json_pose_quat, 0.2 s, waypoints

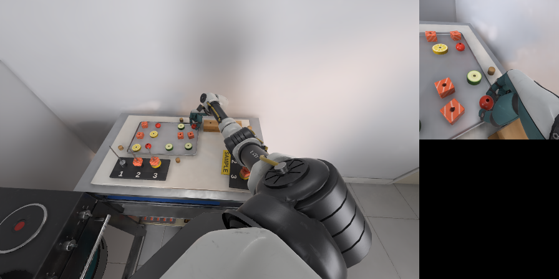R 580 -423 37, 0 38 -92, 100 -1 0, 18, tips 15 23 125, 15 67 126, 7 44 74, -10 41 66, -21 39 60. Base. Head -43 50. Camera 49 -57 688, 47 -43 -77, -68 -73 0
{"arm": {"position": [0.580, -0.423, 0.037], "rotation": [0.138, -0.696, -0.691, -0.139], "gripper": 0.018, "thumb": [0.015, 0.023, 0.125], "index": [0.015, 0.067, 0.126], "middle": [0.007, 0.044, 0.074], "ring": [-0.010, 0.041, 0.066], "little": [-0.021, 0.039, 0.060]}, "base": [0.000, 0.000, 0.000], "head": [-0.745, 0.880]}

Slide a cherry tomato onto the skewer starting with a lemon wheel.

{"arm": {"gripper": 0.014, "thumb": [0.015, 0.026, 0.124], "index": [0.015, 0.064, 0.126], "middle": [0.006, 0.044, 0.075], "little": [-0.021, 0.039, 0.059]}}
